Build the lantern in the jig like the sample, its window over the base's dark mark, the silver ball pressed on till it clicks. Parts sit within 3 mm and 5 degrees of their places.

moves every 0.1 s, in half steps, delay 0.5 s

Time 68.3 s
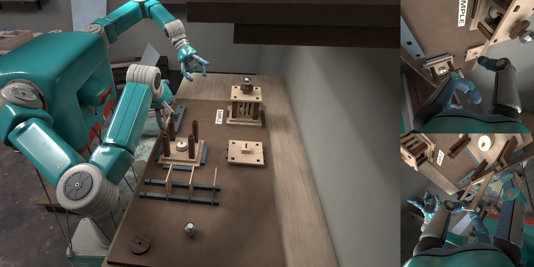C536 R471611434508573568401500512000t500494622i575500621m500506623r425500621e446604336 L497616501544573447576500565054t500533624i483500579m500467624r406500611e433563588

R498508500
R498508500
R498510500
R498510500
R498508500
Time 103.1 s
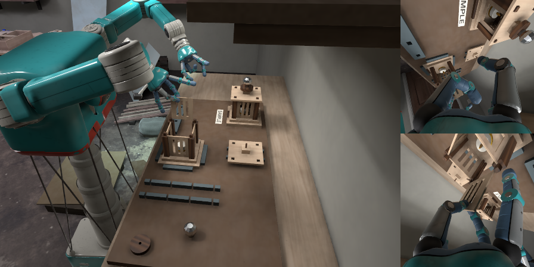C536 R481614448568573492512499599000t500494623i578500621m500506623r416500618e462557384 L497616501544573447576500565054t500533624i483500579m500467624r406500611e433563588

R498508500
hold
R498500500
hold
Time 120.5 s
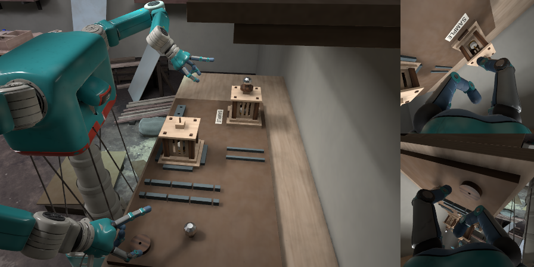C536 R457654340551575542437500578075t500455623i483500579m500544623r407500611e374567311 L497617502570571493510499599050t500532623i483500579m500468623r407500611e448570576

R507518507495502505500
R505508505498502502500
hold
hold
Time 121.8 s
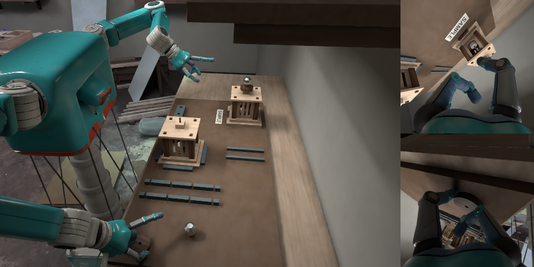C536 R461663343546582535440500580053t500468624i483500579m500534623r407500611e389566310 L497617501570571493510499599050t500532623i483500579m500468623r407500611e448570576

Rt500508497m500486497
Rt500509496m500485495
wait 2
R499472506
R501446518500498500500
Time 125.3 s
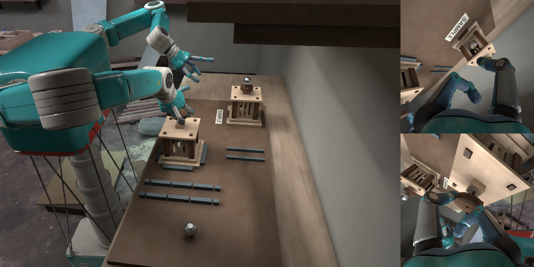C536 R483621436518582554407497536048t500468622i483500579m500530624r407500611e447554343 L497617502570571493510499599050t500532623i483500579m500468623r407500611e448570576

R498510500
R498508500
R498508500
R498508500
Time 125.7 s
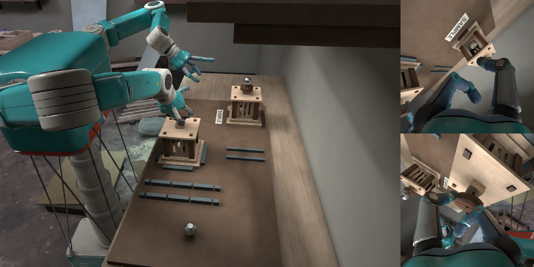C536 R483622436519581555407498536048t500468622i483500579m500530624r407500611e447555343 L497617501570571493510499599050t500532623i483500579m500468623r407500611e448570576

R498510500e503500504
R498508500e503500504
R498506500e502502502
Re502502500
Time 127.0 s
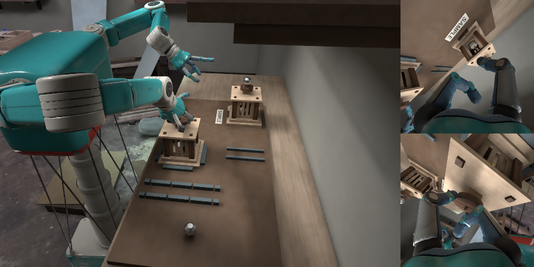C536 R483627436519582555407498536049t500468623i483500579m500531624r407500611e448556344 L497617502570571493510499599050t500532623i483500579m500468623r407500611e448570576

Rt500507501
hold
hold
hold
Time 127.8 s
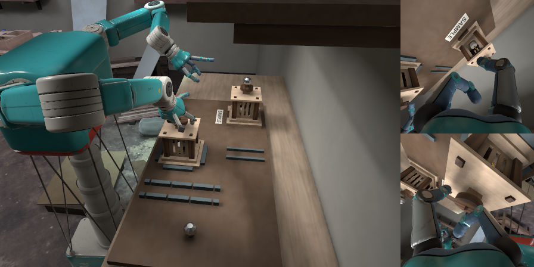C536 R483627436519582555407498536077t500455623i483500579m500545623r407500611e448556344 L497617501570571493510499599050t500532623i483500579m500468623r407500611e448570576

R491440485e473478485
R494460491e482484493
R497478496
hold
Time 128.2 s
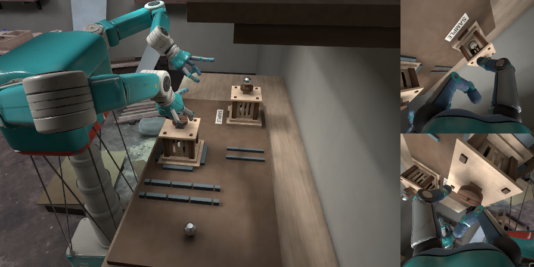C536 R482620433519581555407498536077t500455623i483500579m500545623r407500611e445555341 L497617501570571493510499599050t500532623i483500579m500468623r407500611e448570576

hold
hold
Rt500499500i501500505m500501500r501500501
Rt500492502i513500527m500508502r506500504
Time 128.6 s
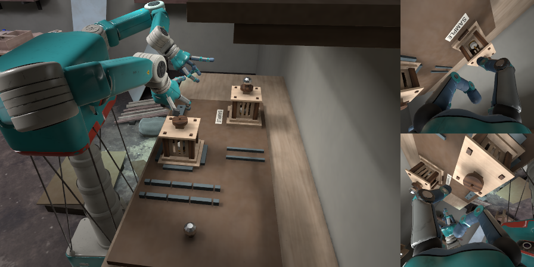C536 R481609431519581555407498536077t500455623i483500579m500545623r407500611e439550337 L497617502570571493510499599050t500532623i483500579m500468623r407500611e448571576

Rt500485502i542500545m500518501r513500508
Rt500477500i577500541m500524500r517500510
Rt500480498i578500521m500521498r515500508
Ri558500502r510500505
Rt500494499i530500495
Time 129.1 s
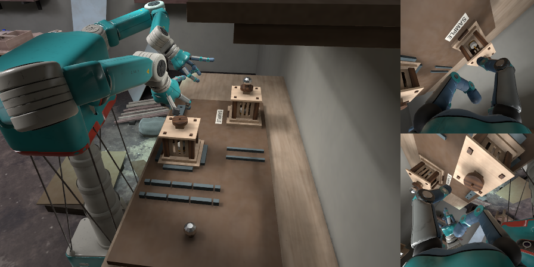C536 R481609431519582555407498536077t500455623i483500581m500545623r408500612e439550337 L497617502570571493510499599050t500532623i483500579m500468623r407500611e448570576

hold
hold
R499502486502508502500t500503500i499500499m500497500r504500500
R499510472505516503500t500513500i489500500m500489500r512500501
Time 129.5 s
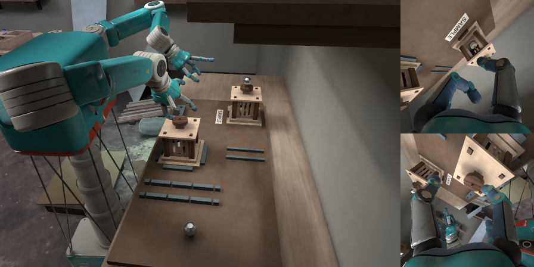C536 R481609431519582555407498536125t500431624i553500628m500570624r424500621e439550337 L497617502570571493510499599050t500532623i483500579m500468623r407500611e448570576

R499516455507526505500i489500500m500488500r513500500
R502520445509534504500t500510500i489500500m500489500r512500500
R500524439509536506500t500506499i490500499m500489499r511500499
R500524439509536506500t500505500i490500500m500489500r511500500e457506466
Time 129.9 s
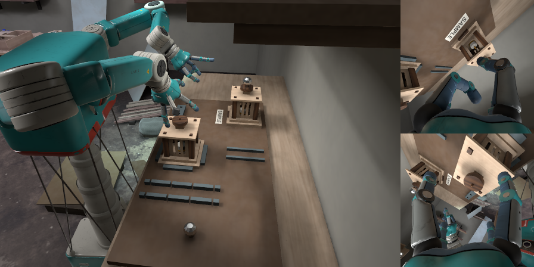C536 R481609430519581555407498537126t500427623i573500623m500573623r427500623e439550337 L497617502570571493510499599050t500532623i483500579m500468623r407500611e448570576

R500524439509536506500t500505500i489500500m500488500r512500500
R500522439509536506500t500506500i488500500m500488500r513500500
R500524439507536507500t500507500i489500500m500488500r512500500
R503524440507536507500t500508500i489500500m500488500r512500500
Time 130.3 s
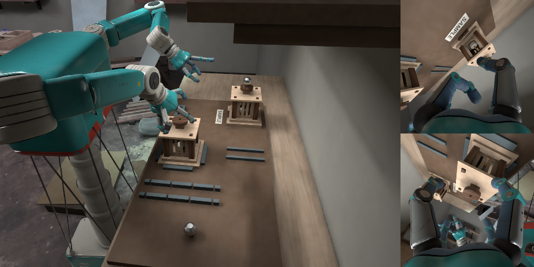C536 R481613420528579554417492555106t500441624i560500624m500560623r442500623e433552331 L497617501570571493510499599050t500532623i483500579m500468623r407500611e448570576

R503522440509538506500t500508500i488500500m500489500r505500500
R500522439509538506500t500509500i495500500m500495500r505500500
R500522439509536506500t500509500i495500500m500496500r504500500
R501524441509536506500t500502500r502500500
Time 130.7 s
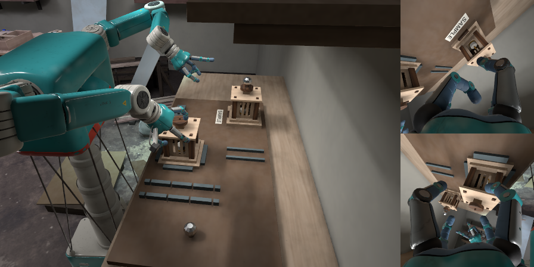C536 R482619407539577551435484574085t500447623i547500623m500546623r455500623e424554323 L497617502570571493510499599050t500532623i483500579m500468623r407500611e448571576

R503524440509536506500t500509498i482500495m500483496r516500496
R503522440507536507500t500504500i498500500m500499500r501500500
R502522438507536507500t500505500i501500500
R502522438509538506500t500502501
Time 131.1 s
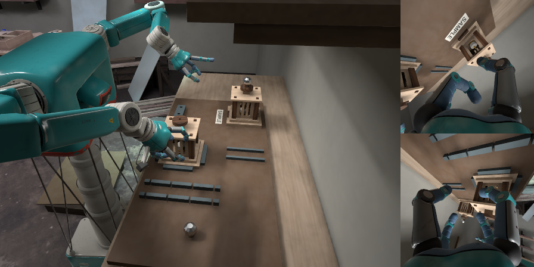C536 R483624393548576543459475588065t500457623i537500624m500536623r463500623e415558318 L497617501570571493510499599050t500532623i483500579m500468623r407500611e448570576

R501522441509538506500
R501522441509536506500t500501500
R503522440509536506500
R503522440509536506500
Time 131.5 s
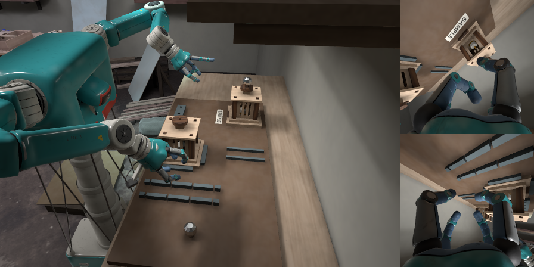C536 R484630380555576534486468594050t500465623i528500622m500528622r471500622e408561314 L497617501570571493510499599050t500532623i483500579m500468623r407500611e448571576

R503522440507536507500
R505524442507536505500
R510532455507528505500
R515540471505518503500e527506503
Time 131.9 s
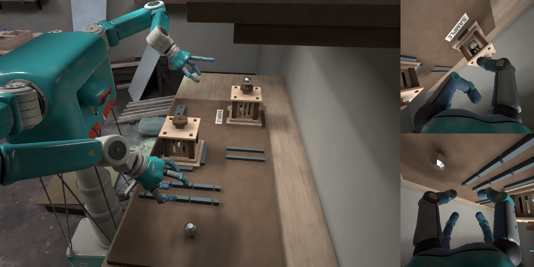C536 R484636367559577524513461591054t500466623i533500623m500533623r466500623e402563312 L497617502570571493510499599050t500532623i483500579m500468623r407500611e448571576

R516540489502510502500
R516530499
R506516501
hold
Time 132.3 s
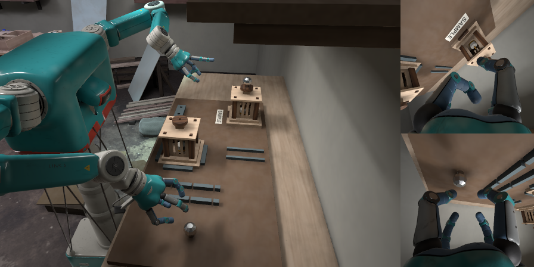C536 R485641354561578512538457582054t500466623i533500623m500533623r466500623e400565311 L497617501570571493510499599050t500532623i483500579m500468623r407500611e448571576

hold
hold
R506510501t500504500i496500500m500496500r504500500
R515524501t500505500i495500500m500495500r505500500
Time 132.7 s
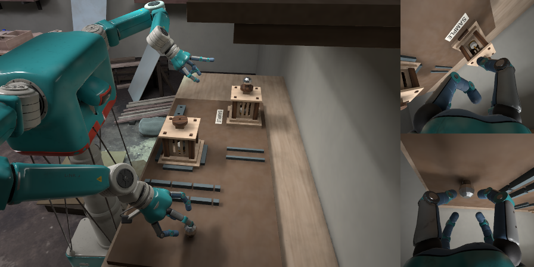C536 R489650351560579510544456578054t500466623i533500623m500533623r466500623e406567312 L497617502570571493510499599050t500532623i483500579m500468623r407500611e448570576

R517530503t500505500m500495500r505500500
R515530503500502500500t500505500i495500500m500495500r505500500
R511524502t500505500i495500500m500495500r505500500
R508518500t500505500i495500500m500495500r505500500
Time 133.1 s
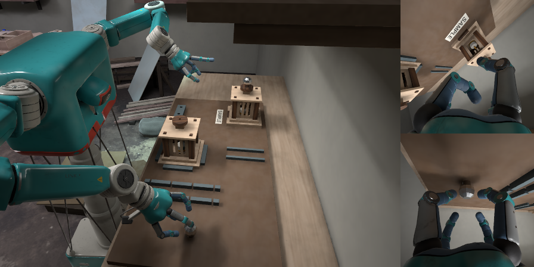C536 R489650351561579510544456578054t500466623i533500623m500533623r466500623e406567312 L497617502570571493510499599050t500532623i483500579m500468623r407500611e448570576

R504508501t500505500i495500500m500495500r505500500
Rt500503500i495500500m500495500r505500500
Rt500499500i501500500m500495500r505500500
Rt500507497i491500496m500491496r509500496
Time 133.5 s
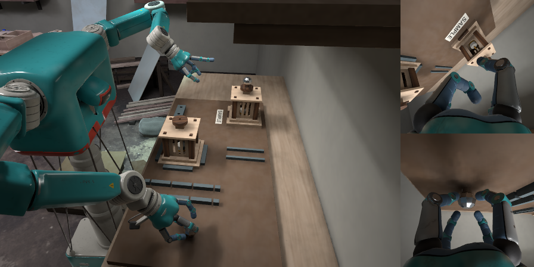C536 R492657352560579510545456578042t500473623i528500623m500528623r472500623e412570313 L497617501570571493510499599050t500532623i483500579m500468623r407500611e448570576

Rt500521489i472500484m500472484r527500484
R500498500t500528484i464500476m500466476r534500476
Rt500526485i465500478m500467478r533500478
Rm500468479
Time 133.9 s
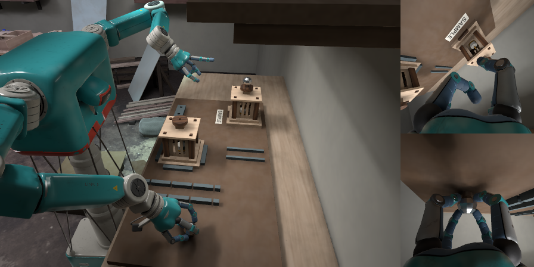C536 R493659352560579510545456578034t500476624i524500624m500524624r476500624e414572313 L497617501570571493510499599050t500532623i483500579m500468623r407500611e448570576

Rr531500480
hold
R498492502
R497470507
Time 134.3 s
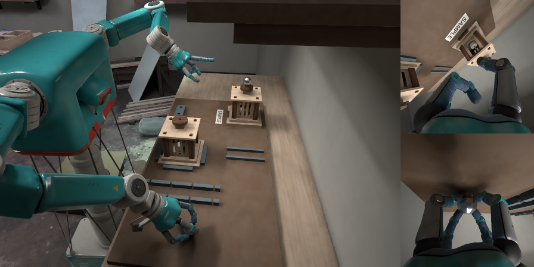C536 R493659352560579510545456578030t500477623i523500622m500521622r479500622e414572313 L497617501570571493510499599050t500532623i483500579m500468623r407500611e448570576

R496446519500502498500
R492440553500508498500i466499479r531499480
R488444584500512500500i466499479r531499480e529486513
R486448598500512500500i466499479m501468480r531499480e552486525
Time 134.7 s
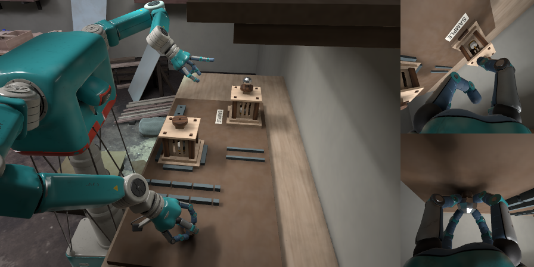C536 R493659352560579510545457578030t500478622i523500622m500521622r479500622e414572313 L497617501570571493510499599050t500532623i483500579m500468623r407500611e448570576

R487448600500512500500i466499479m501468480r531499480
R485448601500514500500
R485448601500514500500i466499479m501468480r531499480
R484450599500512500500i466499478m501468480r531499480
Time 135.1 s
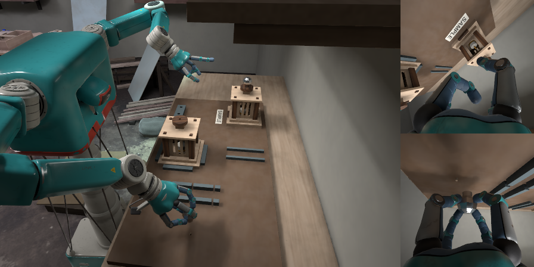C536 R492649360561579507547456576030t500478622i523500622m500521622r479500622e413569313 L497616501570571493510499599050t500532623i483500579m500468623r407500611e448570576

R486450598502512500500i466499478m501468480r531499480e580478574
R487448600502514500500i466499478m501468480r531499480e578468585
R485448601500514502500i466499478m501468480r531499480
R484448599500512502500i466499478m501468480r531499480
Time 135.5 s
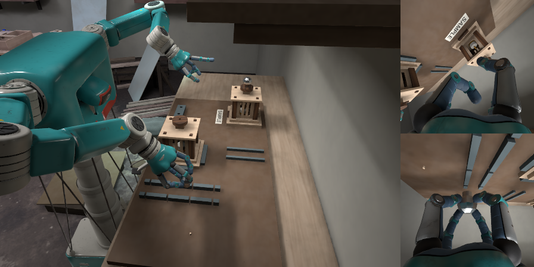C536 R489638382562579501555457571030t500478622i523500622m500521622r479500622e426566320 L497617501570571493510499599050t500532623i483500579m500468623r407500611e448570576

R484448599500512500500i466498478m501468480r531498480
R484448599500512500500i466498478m501468480r531498480
R484450599500512500500i466498478m501468480r531498480
R487464588502512500500i466498478m502468480r531498480e523476599
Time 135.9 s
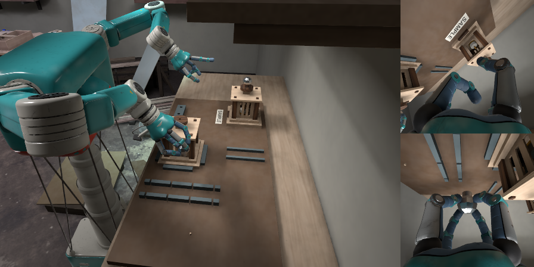C536 R487627403561579495562456566030t500478622i523500622m500521622r479500622e443561335 L497617501570571493510499599050t500532623i483500579m500468623r407500611e448571576

R489480571502510500500i466498478m502468480r531498480e514484583
R493504540i466498478m502468480r531498480
R496522511i466498478m502468480r531498480
R500518498i466498478m502468480r531498480
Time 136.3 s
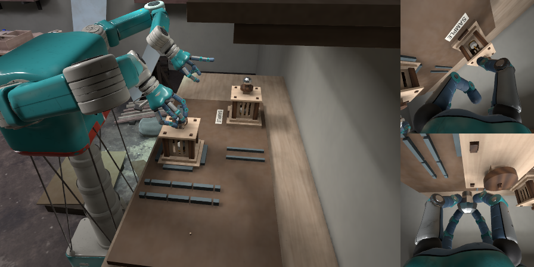C536 R484616424560579489568457560030t500478622i523500622m500521622r479500622e455555358 L497617501570571494510499599050t500532623i483500579m500468623r407500611e448570576

Ri466498478m502468480r531498480
Ri466498478m502468480r531498480
Ri466498478m502468480r531498480
Ri466498478m502468480r531498480
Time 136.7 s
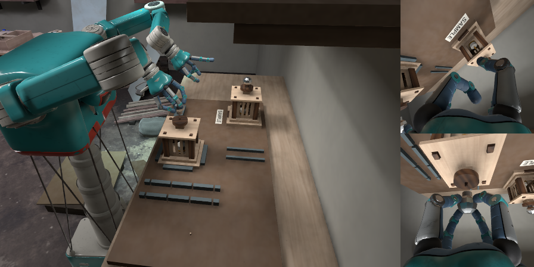C536 R482615437560579486571457555030t500478622i523500622m500521622r479500622e459552375 L497617502570571493510499599050t500532623i483500579m500468623r407500611e448571576

R498500498i466498478m502468480r531498480
R498502498502500500500i466498478m502468480r531497480
R498504498i466498478m502468480r531497480
R498508498i466497478m502469480r531497480
R498510498i466497478m502469480r531497480
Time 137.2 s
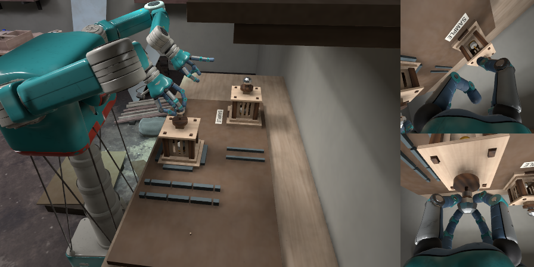C536 R483616437560579486571456555030t500478622i523500622m500521622r479500622e460553375 L497617502570571493510499599050t500532623i483500579m500468623r407500611e448570576

R498508500i466497477m502469480r531497480
R498506500i465497477m502469480r531497480
Ri465497477m502469480r531497480
Rt500527484i464497475m502467478r533497478
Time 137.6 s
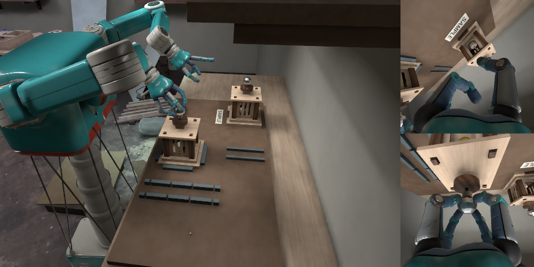C536 R483617436560579487571456555030t500478622i523500622m500521622r479500622e460554375 L497617502570571493510499599050t500532623i483500579m500468623r407500611e448571576

Rt500530481i461498471m502463474r536498474
Rt500532478i458498466m502460469r539498469
R498504500t500534476i457498463m502459466r541498466
R498510500i457498463m502459467r540498467
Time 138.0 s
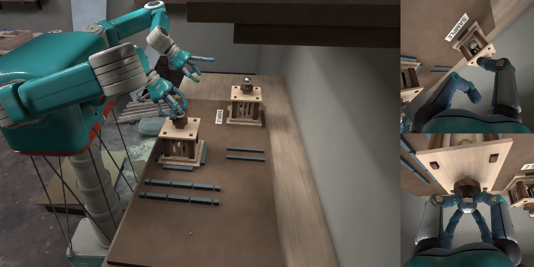C536 R483620436560579487571456555030t500478622i523500622m500521622r479500622e460555375 L497617502570571493510499599050t500532623i483500579m500468623r407500611e448571576

R498518498i457498463m502459467r540498467
R498524498t500532477i457498463m502459467r540498467
R500528500t500532478i458500466m500458465r541500465
R500528500
R500530500
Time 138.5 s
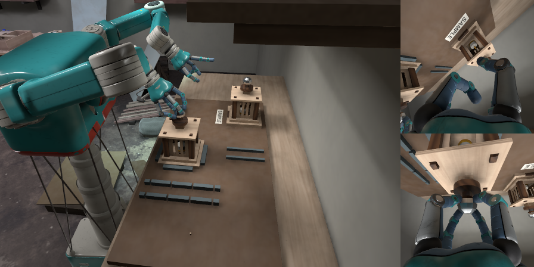C536 R483620436560579487571455555029t500478622i523500622m500521622r479500622e460555375 L497617501570571493510499599050t500532623i483500579m500468623r407500611e448571576

hold
R500530500
hold
hold
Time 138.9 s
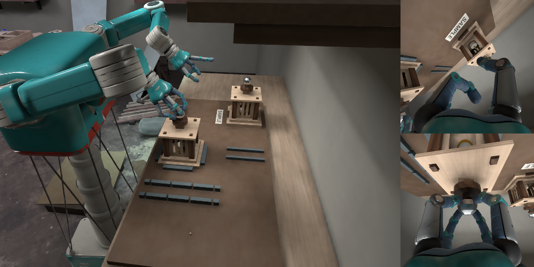C536 R482620436561578487570454555029t500479621i522500621m500522622r479500622e461556375 L497616501570571493510499599050t500532623i483500579m500468623r407500611e448570576

R500516500499500506500t500519490i473500485m500472484r527500484
R500504500t500502499i497500499m500496499r503500499
R502502500t500499500i501500500m500501500r499500500
Rt500498500i502500500m500502500r498500500
Rt500497500i502500500m500503500r497500500
R498498500t500493500i507500500m500508500r492500500
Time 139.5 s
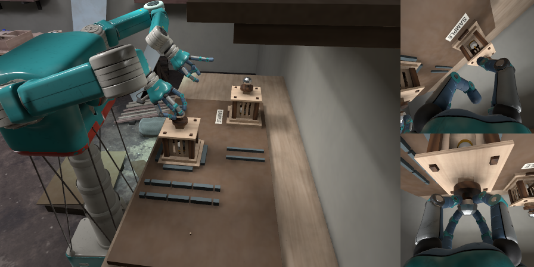C536 R482620436561578487570454555030t500479621i522500621m500522622r479500622e461556375 L497616501570571493510499599050t500532623i483500579m500468623r407500611e448571576

R488476502t500487501i513500501m500514500r486500500
R476452501t500490501i511500501m500511500r489500500
R477440474i507500501m500506500r493500501e477458468
R485440442
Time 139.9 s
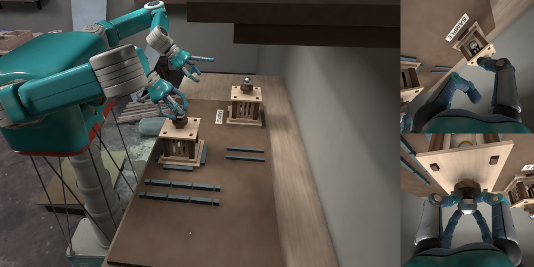C536 R482620436559579487571456555035t500476622i524500622m500525623r476500622e461556375 L497617501570571493510499599050t500532623i483500579m500468623r407500611e448571576

R493450420t500499500
R501458408
R502462406
R503462408
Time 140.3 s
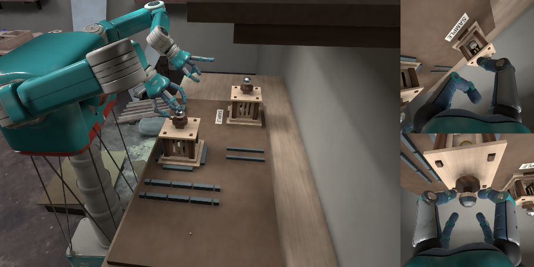C536 R480614436559579487571456555058t500465623i535500622m500536623r464500622e460553375 L497617502570571493510499599050t500532623i483500579m500468623r407500611e448570576

R502466416
R501472431
R501480453
R501486471
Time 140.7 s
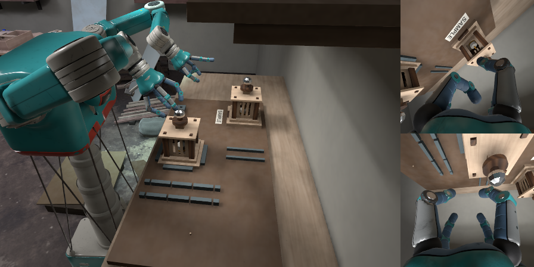C536 R479604418559580487571456555059t500464623i536500623m500537623r463500623e451547357 L498617502570572493511499599050t500532623i483500579m500468623r407500611e448570576

R499492486
hold
hold
hold
